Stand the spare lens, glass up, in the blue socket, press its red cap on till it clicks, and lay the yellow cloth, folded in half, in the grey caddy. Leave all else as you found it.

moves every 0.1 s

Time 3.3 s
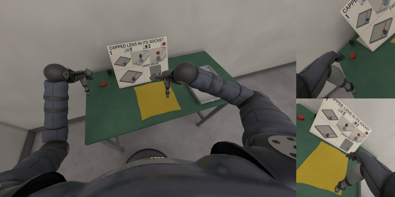C557 R524611342500600500485500599096t515488623i521606624m504606625r487607622l472604602e603589303 L413619352500600500515500401096t515512623i521394624m504394625r487393622l472396602e406617264 E491557

hold
B500500498
B500500492
B500500483
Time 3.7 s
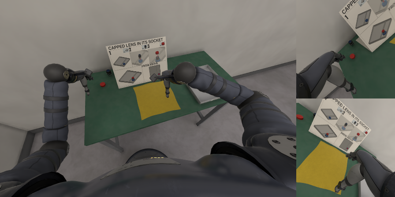C557 R524611342500600500485500599096t515488623i521606624m504606625r487607622l472604602e603589304 L413619352500600500515500401096t515512623i521394624m504394625r487393622l472396602e406617263 E491557

B500500474
R502500500 B500500466
L502500501 B500500458
B500500451
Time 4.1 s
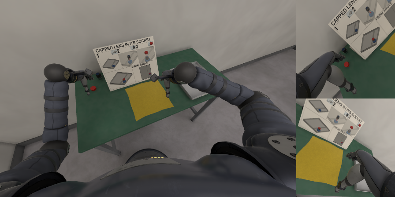C557 R524611342500600500485500599096t515488623i521606624m504606625r487607622l472604602e602588305 L414619352500600500515500401096t515512623i521394624m504394625r487393622l472396602e406617262 E491557

B500500445
B500500440
L501499500 B500500434
R501500499 B500500430
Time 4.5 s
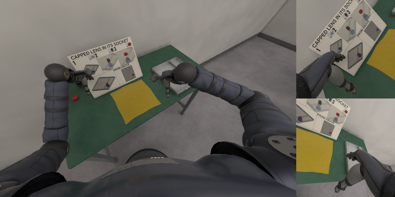C557 R524611342500600500485500599096t515488623i521606624m504606625r487607622l472604602e601588306 L414619352500600500515500401096t515512623i521394624m504394625r487393622l472396602e405617261 E491557

B500500426
B500500422
B500500420
B500500419
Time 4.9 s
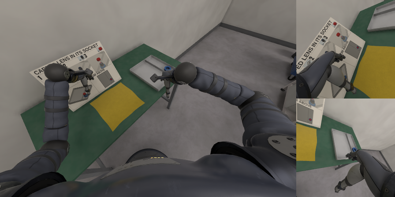C557 R524611342500600500485500599096t515488623i521606624m504606625r487607622l472604602e601588306 L414619352500600500515500401096t515512623i521394624m504394625r487393622l472396602e405617261 E491557

B500500418
B500500418
B500500419
B500500422
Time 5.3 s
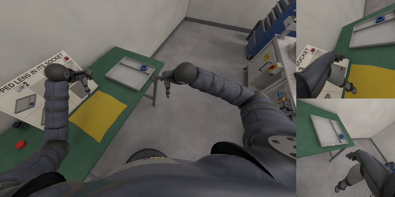C557 R524611342500600500485500599096t515488623i521606624m504606625r487607622l472604602e601588306 L414619352500600500515500401096t515512623i521394624m504394625r487393622l472396602e405617261 E491557

B500500425
B500500429
B500500433
B500500438
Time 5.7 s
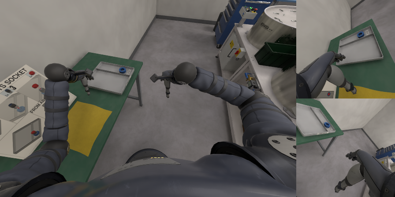C557 R524611342500600500485500599096t515488623i521606624m504606625r487607622l472604602e602588305 L414619352500600500515500401096t515512623i521394624m504394625r487393622l472396602e405617262 E491557

B500500444
B500500451
L499500499 B500500458
R499500500 B500500466
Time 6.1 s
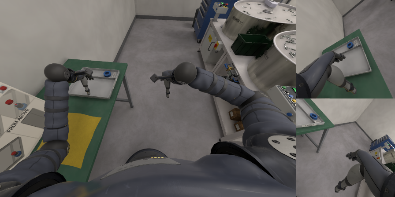C557 R524611342500600500485500599096t515488623i521606624m504606625r487607622l472604602e602588304 L413619352500600500515500401096t515512623i521394624m504394625r487393622l472396602e406617263 E491557

B500500474
B500500482
R499499500 L499500499 B500500490
R498499500 L498500499 B502500500
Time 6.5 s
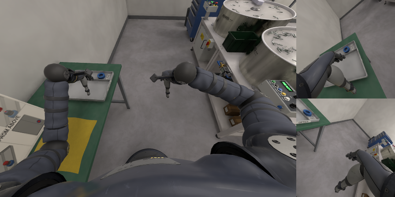C557 R524611342500600500485500599096t515488623i521606624m504606625r487607622l472604602e603588303 L413619352500600500515500401096t515512623i521394624m504394625r487393622l472396602e406617264 E491557

B508500512
B517500527
B527501541
R498502504 L498502503 B535502554
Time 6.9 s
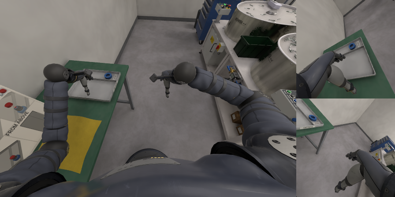C556 R523611343500600500485500599096t515488623i521606624m504606625r487607622l472604602e604589300 L413618352500600500515500401096t515512623i521394624m504394625r487393622l472396602e407617265 E491557

L497502502 B541502562
B546503567
R498499499 L499500499 B548503571
B548503571
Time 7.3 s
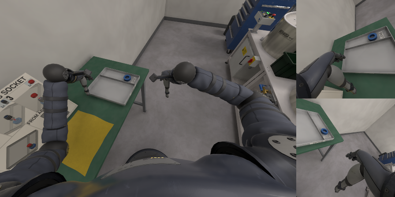C557 R523611342500600500485500599096t515488623i521606624m504606625r487607622l472604602e605589298 L413619352500600500515500401096t515512623i521394624m504394625r487393622l472396602e407617263 E491557

B545503568
R500500499 L500500499 B542503563
B536502553
B528501540
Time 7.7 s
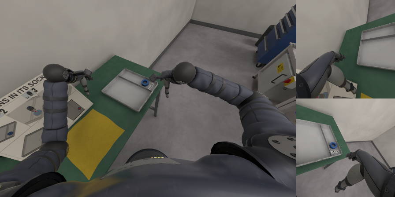C557 R523611342500600499485501599096t515488623i521606624m504606625r487607622l472604602e605589300 L413619351500600500515500401096t515512623i521394624m504394625r487393622l472396602e407617263 E491557

R502499498 B519501528
L503498498 B510501516
R502499497 L503498499
hold
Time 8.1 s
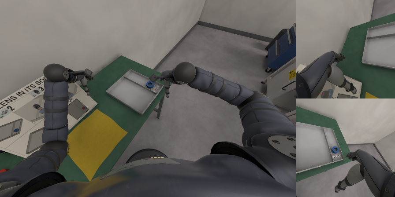C557 R524611342500600499485501599096t515488623i521606624m504606625r487607622l472604602e603589303 L413619352500600500515500401096t515512623i521394624m504394625r487393622l472396602e406617264 E491557

hold
hold
hold
E503500
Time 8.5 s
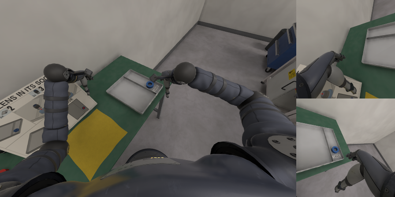C557 R524611342500600500485500599096t515488623i521606624m504606625r487607622l472604602e603589303 L413619352500600500515500401096t515512623i521394624m504394625r487393622l472396602e406617264 E491557

E520500
E550499
E584498
E610497
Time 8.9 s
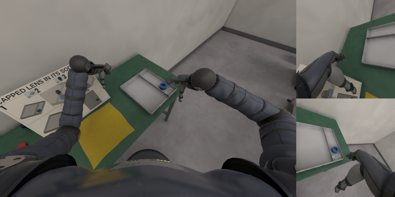C556 R548611334500600500509500600096t515488623i521606624m504606625r487607622l472604602e616589277 L443619369500600500492500400096t515512623i521394624m504394625r487393622l472396602e416617285 E505557

E622497
E616498
E594498
E560499
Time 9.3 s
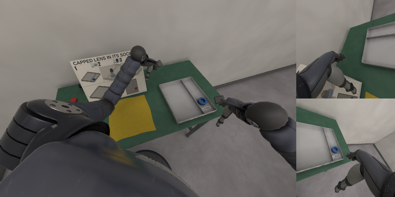C556 R588612301500600500553500585096t515488623i521606624m504606625r487607622l472604602e623589219 L511619380500600500447500415096t515512623i521394624m504394625r487393622l472396602e448617318 E532556

hold
hold
hold
hold
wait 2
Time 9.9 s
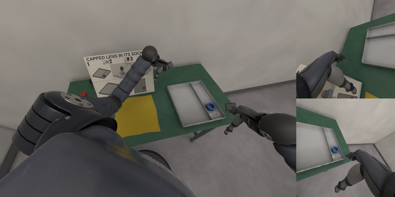C556 R593612295500600500559500581096t515488623i521606624m504606625r487607622l472604602e622589211 L521619379500600500441500419096t515512623i521394624m504394625r487393622l472396602e454617321 E536556

R493503509500494500500 L498492491t500497501i500503501m500503500r500503500l500502501
R486506518500488500500 L493485482t500489501i500511501m500512500r500512500l500509504
R481507521500485500500 L477487480500501500500t500488501i500511501m500512500r500512500
R478507521500483500500 L459493482i500508500m500505500r500506500l500504502
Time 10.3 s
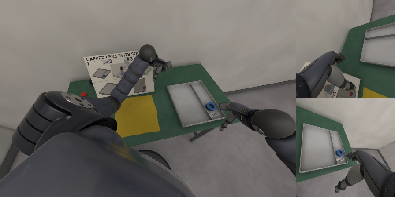C556 R587614301500600499546501589096t515488623i521606624m504606625r487607622l472604602e620590216 L516615373500600500441500419083t515502625i521404626m504404625r488403622l472403606e450618320 E536556

R476508520500482500500 L449499485t500491501i500504500m500501500r500505500l501504502
R475508517501482500500 L445502487t500498500m500503500
R475508513501482500500 L445504489499501500500t500490500i500504500
R474508509500482500500 L446504489t501480499i500510501m500506500
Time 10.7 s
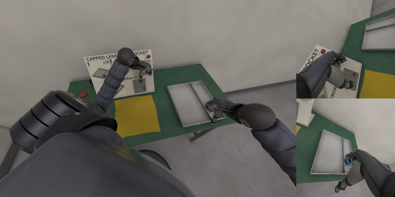C556 R578617308500600500523500597096t515488623i521606624m504606625r487607622l472604602e618593222 L496615367500600500440501420074t515496625i521408626m504406625r488408622l473406607e432619310 E536556

R473507506500482500500 L446503489t500499500i500501500m500501500e466501468
R472507503501482500500 L446503489500501501500t500509500i500497500e471501467
R470507500500482500500 L446504488m500499500e474500466
R470507497500482500500 L446504488e478499466
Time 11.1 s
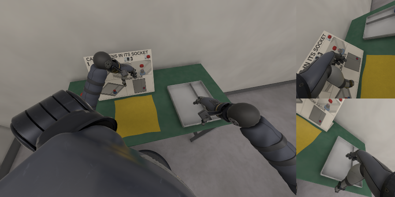C556 R564621310500600500492500600096t515488623i521606624m504606625r487607622l472604602e616594226 L469616362500600500439500421071t515495625i521409626m504408625r488408622l473407608e418620295 E536556

R469507493500482501500 L446503489500501500500
R468507490500482501500 L446503489
R467506488500482500500 L446503488
R467506486500482500500 L446504489
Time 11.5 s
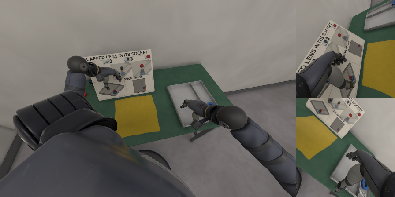C556 R552623307500600500468500595096t515488623i521606624m504606625r487607622l472604602e614596229 L448618358501600501438501421074t515497625i521409626m504408625r488408622l473407608e411619281 E536556

R466506485500482500500 L446504489499501501500
R466506486500482501500e495502509 L446503489e492495482
R466506486500482501500 L446504489
R467506485500482500500 L447504489e485488481
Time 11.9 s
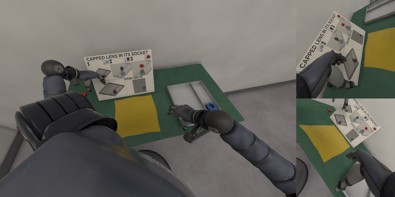C556 R535627300500600500441500580096t515488623i521606624m504606625r487607622l472604602e611598233 L422620352500600500438500422074t515498625i521409626m504408625r488408622l473407608e407617272 E536556

R466506485500482500500 L447503488500501501500e479482480
R467506486500483500500 L446503489e482484485
R473505488500486500500 L446504490500501500500
R481504492500489500500 L447505493
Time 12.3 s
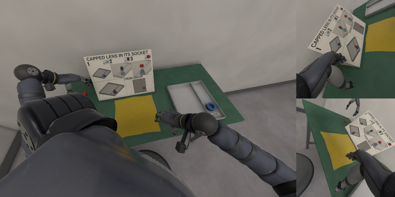C556 R522629294501600500422500563096t515488623i521606624m504606625r487607622l472604602e607600239 L398621348500600500437501423074t515498625i521409626m504408625r488408622l473407608e400610265 E536556

R490502496 L449507503
R497500498 L454509515499501501500
L470512532
L489514546500501501500
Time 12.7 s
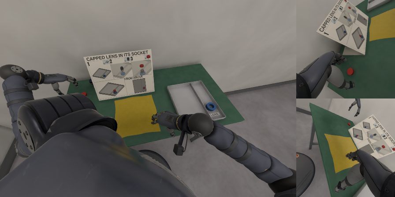C556 R519629293501600500419500559096t515488623i521606624m504606625r487607622l472604602e605600240 L380624352501600500436500423074t515498625i521409626m504408625r488408622l473407608e394604273 E536556

L505513553
L515512553500501501500
L519511552
L520511551
